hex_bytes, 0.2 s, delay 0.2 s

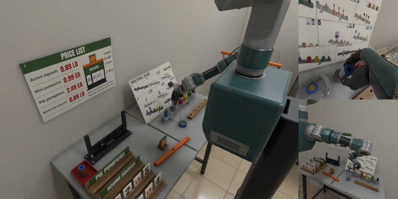R 168 719 1023, -19 98 -2, -7 0 100, 26, tips 15 24 125, 24 64 126, 7 65 125, -10 42 56, -22 42 51. Base. Camera 833, 0 57 82, 100 0 0

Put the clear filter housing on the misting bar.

78C7E070F8057E27C75FD7FF77C8007F48847F380088D8008017D98147F580781E800800800
